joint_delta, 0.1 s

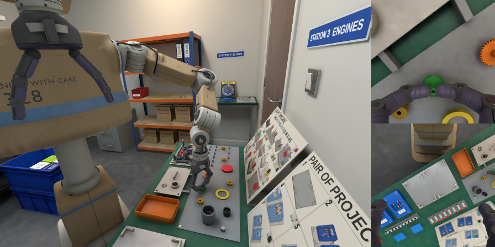R joints 134 -11 -91 85 -84 44 98, 284 10 1228, 0 0 -100, 0 100 0, 126, tips 0 -74 146, 0 74 147. L joints 52 56 -92 101 -58 -26 38, 273 365 796, 0 0 -100, -1 100 0, 4, tips 0 11 129, 0 -10 129. Torso joints 604. Base. Camera 674 -28 1287, -72 60 -34, 66 75 -7

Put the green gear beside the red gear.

L511509505521480501517496t500496498i500507496 B500500500
